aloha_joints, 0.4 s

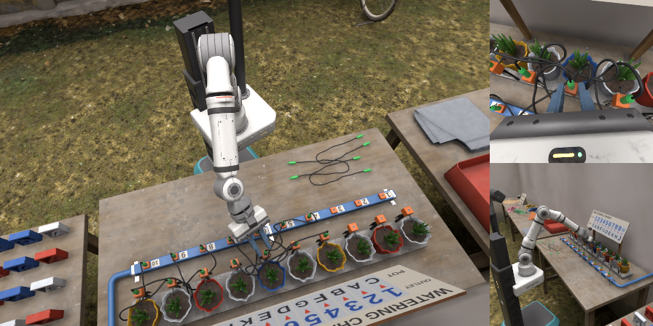R joints 30 22 107 63 24 -85, 649 -242 152, 70 3 -71, 3 -100 0, 24. Torso joints 407. Base. Camera 802 -364 969, -45 26 -85, 56 83 -5
[0.520, 0.386, 1.860, 1.108, 0.426, -1.483, 0.22, 0.407, 0.000, 0.000, 0.000]

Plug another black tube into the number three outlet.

[0.517, 0.258, 1.905, 0.685, 0.611, -1.182, 0.22, 0.407, 0.000, 0.000, 0.000]
